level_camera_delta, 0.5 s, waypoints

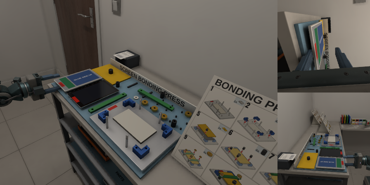R -358 454 692, 72 8 69, 5 -100 6, 56. Base. Camera 1323, 4 58 82, 100 -7 0

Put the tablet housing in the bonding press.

R504500506500500500500 B500500500
